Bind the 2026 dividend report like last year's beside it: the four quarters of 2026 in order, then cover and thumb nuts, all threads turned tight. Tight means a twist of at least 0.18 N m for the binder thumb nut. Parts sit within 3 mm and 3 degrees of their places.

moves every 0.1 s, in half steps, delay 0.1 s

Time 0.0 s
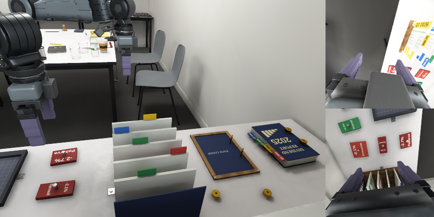C531 R435576347500600500475500597094e360522314 L468571439500600500525500403094e378522455

hold
B500503500
B500510502
B500519504
B500528505
B500537506
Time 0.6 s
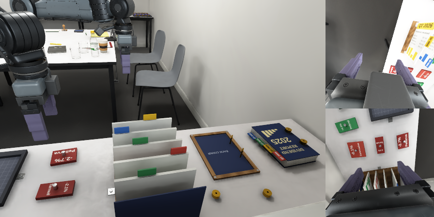C531 R433576355500600500474500597094e359522322 L465571448500600500526500403094e376522462

B500545508
B501552509
B502557510
B502561511
B502564511
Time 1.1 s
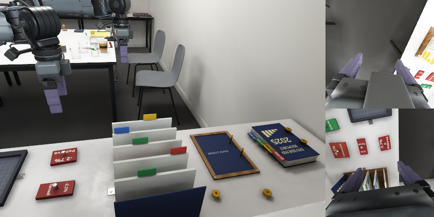C531 R428576387500600500471500596094e355522351 L457571481500600500529500404094e367522492

B503566512
B504567512
B504566511
B503563511
B503559511
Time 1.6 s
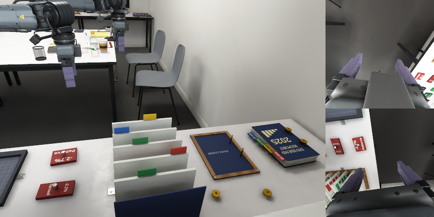C531 R421576427500600500467500594094e350522387 L445571522500600500533500406094e355522529

B503554510
B503548508
B502541507
B502532506
B501524504
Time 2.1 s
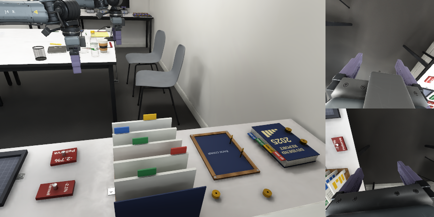C531 R414576455500600500464500593094e345522412 L436571550500600500536500407094e346522554

B501515502
hold
hold
hold
hold
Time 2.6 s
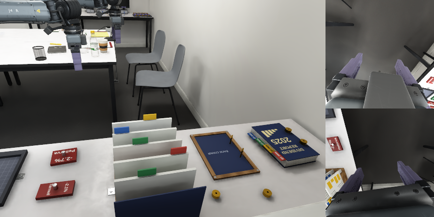C531 R414576458500600500463500593094e344522416 L435571553500600500537500407094e344522557

hold
hold
hold
R512498493493488497460
R526496485486474492460
R538492477479462489460
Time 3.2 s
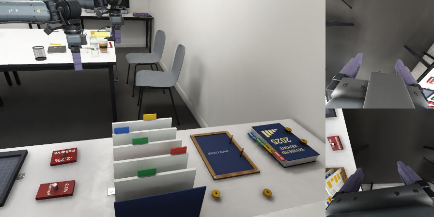C531 R415576457502600497457504590094e348521412 L434571554500600500537500407094e344522557

R543490474474456488500
R546488472474456488460
R548486471474456488460
R550482470472454489473
R549480468470456490500
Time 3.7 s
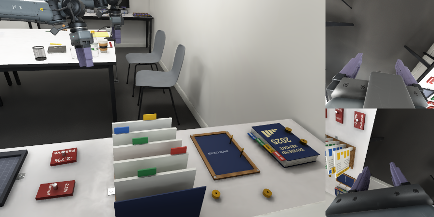C531 R428573449519595476427530561041e365513396 L434571554500600500537500407094e344522557

R548480467470456490500
R548478467470456490500
R548476467470456490500
R549474466470456490500
R547474465469454491500
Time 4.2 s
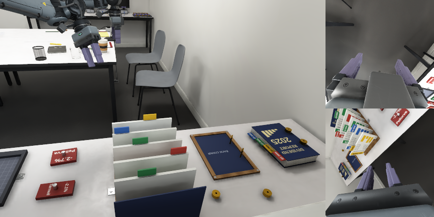C531 R441567440542582462414550513036e382496384 L435571554500600500537500407094e344522557

R545476466470454493500
R539480467474462495500
R529486475479470496500
R527488479482472497500
R526488477482472497500
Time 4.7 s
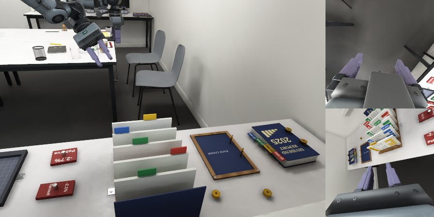C531 R452561431561569462421552469036e396477378 L434571554500600500537500407094e344522557

R521492476485476498500
R519494477486478499500e529458501
R517494478486476499500e517470501
R524494469483470499500e508478498
R536492455475460497500e493476488
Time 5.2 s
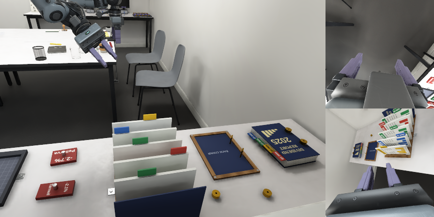C531 R458559425571563468433547443036e403465377 L434571554500600500537500407094e344522557

R540494443468450498500
R540498439469448500500
R540504434473448502500
R538510428473446505500
R534514421473446505500
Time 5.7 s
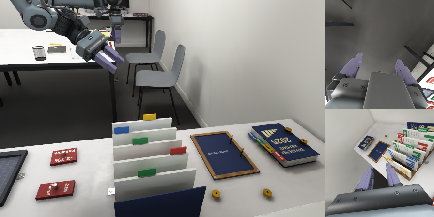C531 R470558408582557489469526408036e395456370 L435571554500600500537500407094e344522557

R531518416475448506500
R525520417479452508500
R519520423482458509500
R514518433485464507500
R509514450489472504500
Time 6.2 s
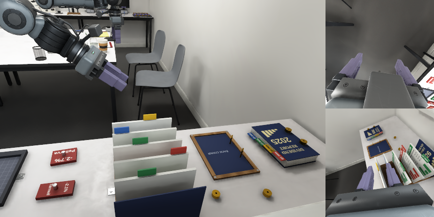C531 R477564385578562513513504401036e392452368 L435571553500600500537500407094e344522557

R505510466493482504500
hold
R501502497
hold
hold
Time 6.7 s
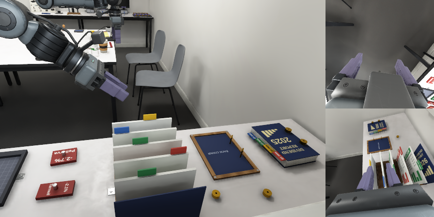C531 R478565379574564519524500403036e393453369 L435571553500600500537500407094e344522557

R500498500
L500502500
L500504500
Re495502496 L500506500e500510500
L500510500e500514500
L500512500e500514500
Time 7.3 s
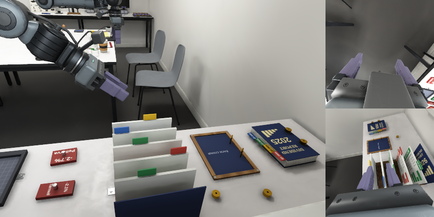C531 R478565379574564519524500403036e392454368 L435572554500600500537500407094e344523558

Re490502495 L500512500e500512500
Re490504495 L500516500e500516500
Re487504494 L500518500e500518500
Re486506492 L500520500e500520500
Re483508491 L500522500e500524500
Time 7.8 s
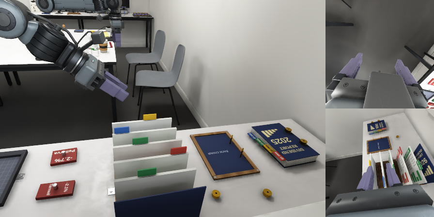C531 R478565379574564519524500403036e389455366 L435577554500600500537500407094e344528558

Re483508491 L500524500e500526500
Re481508492 L500526500e500526500
Re479510492 L500528500e500528500
Re479512492 L500530500e500530500
Re477514493 L500532500e500532500
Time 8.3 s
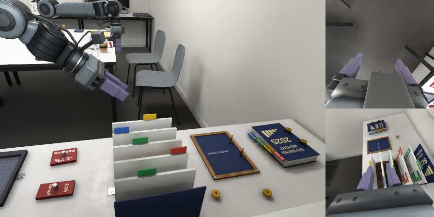C531 R478565379574564519524500403036e383458364 L435584554500600500537500407094e344536558

R500498500e477514493 L500532500e500534500
Re475516494 L500534500e500536500
Re475518494 L500536500e500538500
Re475520494 L500538500e500540500
Re474522495 L500540500e500540500
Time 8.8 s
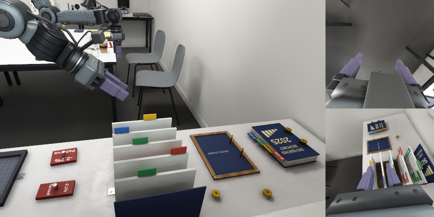C531 R478565379574564519524500403036e377463362 L435594554500600500537500407094e344546558

Re474522495 L500540500e500540500
Re476522496 L500542500e500540500
Re477524497 L500542500e500540500
Re477524497 L500542500e500540500
Re477524497 L500544500e500540500
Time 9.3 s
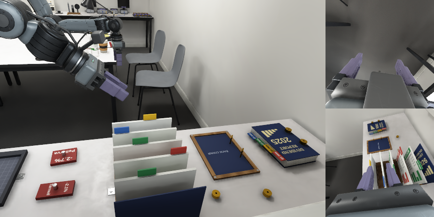C531 R478565379574564519524500403036e370469361 L435606554500600500537500407094e344557558

Re478526499 L500546500e500540500
Re478526499 L500546500e498540501
Re481526500 L500542500e498540501
Re481526500 L500538500e500540500
Re481526500 L500538500e500540500
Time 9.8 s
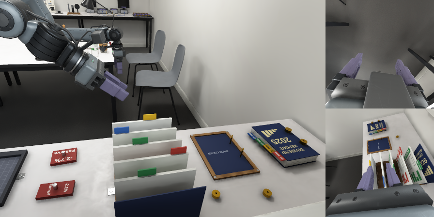C531 R478565379574564519524500403036e364477361 L435618554500600500537500407094e344569558

Re482528501 L500538500e500540500
Re482528501 L500540500e500540500
Re484528500 L500542500e500540500
Re485528502 L500540500e500540500
Re485530502 L500540500e500540500
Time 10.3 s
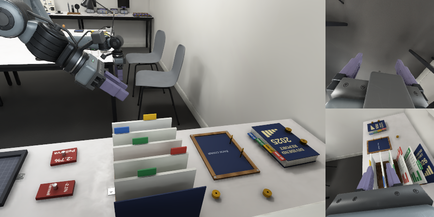C531 R478565379574564519524500403036e359485362 L435630554500600500537500407094e344580558

Re485530502 L500540500e500540500
Re487530501 L500540500e500540500
Re488528503 L500538500e500540500
Re488530503 L500540500e500540500
Re489530502 L500540500e500540500
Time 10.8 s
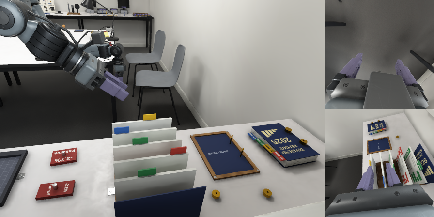C531 R478565379574564519524500403036e355493362 L435641554500600500537500407094e344591558

Re489530502 L500540500e500540500
Re490530503 L500538500e500540500
Re492532502 L500538500e500540500
Re492532502 L500536500e500540500
Re492532502 L500536500e500540500
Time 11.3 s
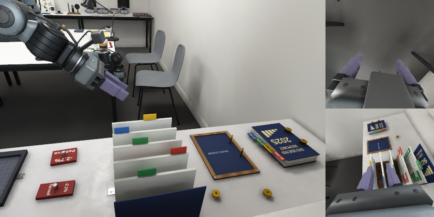C531 R478565379574564519524500403036e353502363 L435652554500600500537500407094e344602558

Re492532502 L500534500e500540500
Re495532503 L500532500e502540499
Re497526502 L500530500e502534499
Re497522502 L500528500e500528500
Re497520502 L500526500e500526500
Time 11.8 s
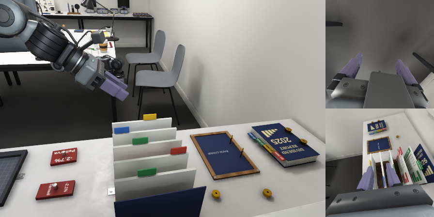C531 R478565379574564519524500403036e351509364 L434661554500600500537500407094e344612557

R500502500e498520501 L500526500e500526500
Re498518501 L500524500e500522500
Re498516501 L500520500e500520500
Re498514501 L500518500e500518500
R500502500e498512501 L500516500e500516500
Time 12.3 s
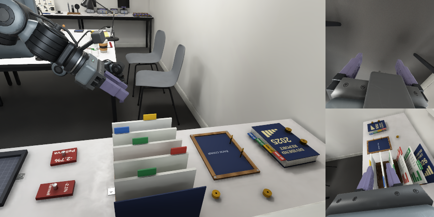C531 R478565379574564519524500403036e350514364 L435667554500600500537500407094e344619557

Re500510500 L500514500e500514500
L500512500e500512500
R500502500 L500510500e500510500
L500508500e500506500
Le500504500
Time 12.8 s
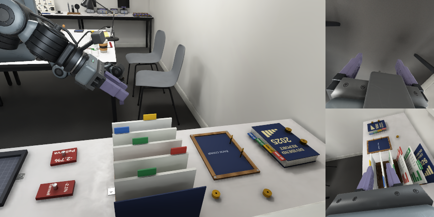C531 R478565379574564519524500403036e350517364 L434670554500600500537500407094e344622557

hold
hold
hold
R492526498
R482554494
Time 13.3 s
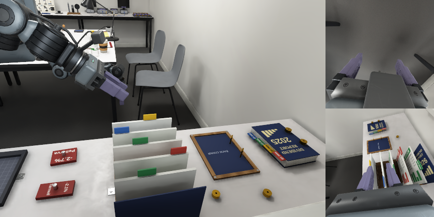C531 R477567379574564519524500403036e350517364 L435671553500600500537500407094e344622557

R475576494
R474590492
R477596493
R482594494498498501500
R489586497
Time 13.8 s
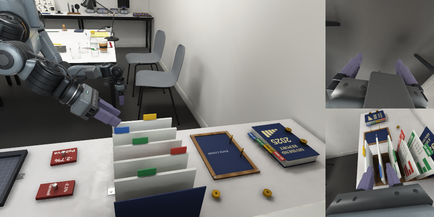C531 R471592377574564519525500403036e348521363 L434671554500600500537500407094e344622557

R495574499500500500500e516524492
R499558498e515522493
R500540500e514514496 L500502500
R500520500
hold
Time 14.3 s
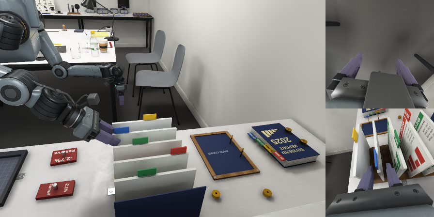C531 R471606377574564519525500403036e351525362 L435671554500600500537500407094e344622557

R500502500
hold
R500500500500500500464
hold
hold
hold
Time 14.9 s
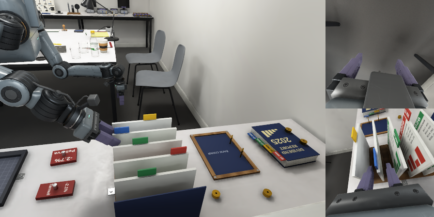C531 R471606377574564519525500403033e352525362 L435671554500600500537500407094e344622557

hold
hold
hold
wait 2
R500494500
R499488503
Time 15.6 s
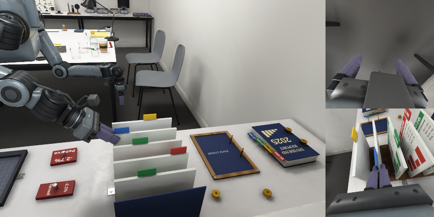C531 R471606377574564519525500403008e351525362 L435671554500600500537500407094e344622557

R501478502
R500472500
R500464500
R500458500
R502452499501500497500
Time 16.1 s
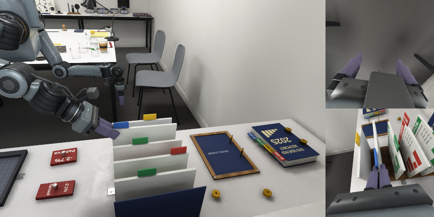C531 R470598377574565519525500403008e349522363 L434671554500600500537500407094e344622557

R504448500
R512442500507506500500e492496502
R521434499514514501500e500502500
R537424496522522501500e515504498
R552420494527528502500e533506496
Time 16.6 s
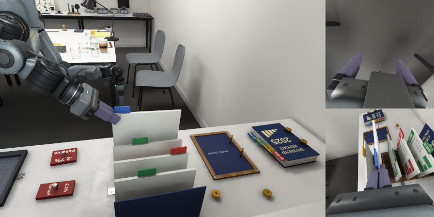C531 R474582377574565518518507402008e349521363 L434671554500600500537500407094e344622557

R562424498530532503500e546510495
R564432501531534500500e553514496
R564446506531534498500e556522496
R563458511530534496500
R562472518529534494500
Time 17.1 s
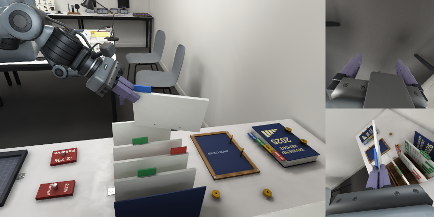C531 R491564377578562512486536408008e363525362 L435671554500600500537500407094e344622557

R560484527531532493500
R558498535530532491500
R556510539529532490500
R555520544527532486500
R552526548526532485500
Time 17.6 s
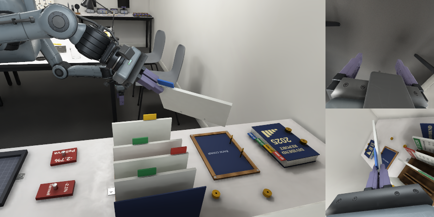C531 R507563385584554502463561430008e378533363 L435671554500600500537500407094e344622557

R552534551526530485500
R552538551525530483500
R550542552522530482500
R548546553521528480500
R547548551519528477500
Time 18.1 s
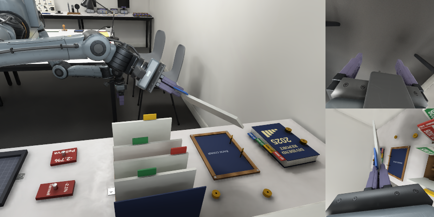C531 R522574400590541486457581459008e395544369 L435671554500600500537500407094e344622557

R546550549516528476500
R545552548516528476500
R544554546516528476500
R545558543512528474500
R543562540510526473500e567558581
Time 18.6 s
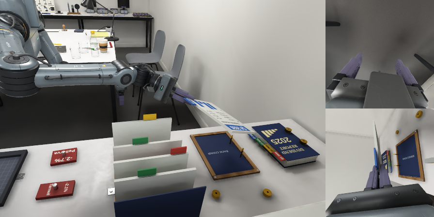C531 R535589413591525466469594485008e413562384 L434671554500600500537500407094e344622557

R542566535510524473500e568550594
R544568530509524472500
R539572523506522471500
R535572519505518474500
R523566512502514480500
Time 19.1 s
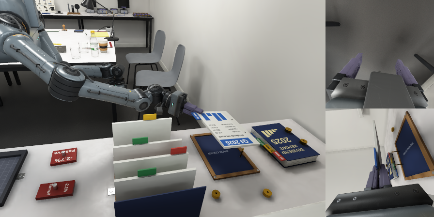C531 R546609421584506446492600499008e428577415 L435671554500600500537500407094e344622557

R512556504499510487500
R506542499
R503528498499500498500
R502514496
hold
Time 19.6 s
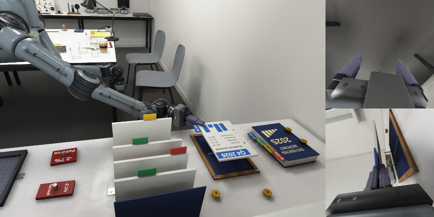C531 R548622422581500441500600500008e429585429 L434671554500600500537500407094e344622557

hold
hold
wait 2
R502496499496500498500
hold
R502498499499500498500
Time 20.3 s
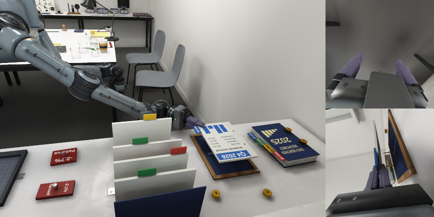C531 R549622422581499441500600499008e429585430 L434671554500600500537500407094e344622557

hold
hold
R500506500
R500514500
R500514500500500500500
